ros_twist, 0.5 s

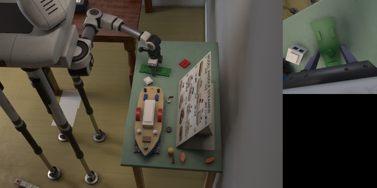R 579 237 15, 0 0 -100, 15 99 0, 69. Base. Camera 736 -1012 1528, -12 57 -81, 99 10 -7

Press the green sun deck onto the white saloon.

twist: {linear: {x: 0.000, y: 0.000, z: -0.002}, angular: {x: 0.00, y: 0.00, z: 0.00}}
gripper: {position: 0.047}
cmd_vel: {linear: {x: 0.000, y: 0.000}, angular: {z: 0.000}}
